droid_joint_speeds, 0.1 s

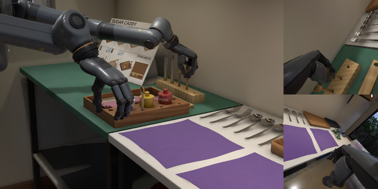R joints 103 136 -122 140 48 -61 76, 412 -489 956, 0 -1 -100, 76 -65 0, 55, tips 16 11 124, 27 82 125, 6 83 125, -16 83 121. L joints 72 22 -63 53 39 -59 48, 797 64 899, 9 8 -99, -99 6 -8, 0, tips 17 -39 123, 24 -52 124, 6 -55 124, -13 -42 57. Torso joints 599. Base. Camera 294 -1378 1264, 20 94 -29, 98 -21 2

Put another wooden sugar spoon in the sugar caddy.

[0.00, 0.00, 0.00, 0.00, 0.00, 0.00, 0.00, 0.42, 0.000, 0.000, 0.000, 0.000, 0.000, 0.000, 0.000, 0.000, 0.000, 0.000, 0.000, 0.000, 0.05, 0.04, 0.06, 0.07, 0.03, -0.10, -0.04, 1.00, 0.000, 0.000, 0.000, 0.000, 0.000, 0.000, 0.000, 0.000, 0.000, 0.000, 0.000, 0.000, 0.000, 0.000, 0.000, 0.00]
